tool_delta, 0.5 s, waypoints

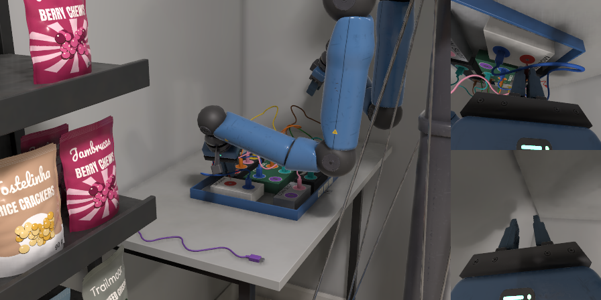R 315 470 2043, -24 77 60, -61 36 -70, 32. L 5 582 1518, 19 81 55, -95 0 32, 10. Base. Camera 1468, 0 33 95, 100 1 0

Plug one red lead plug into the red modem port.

R500500500500500500500 L510501514500501499490 B500500500
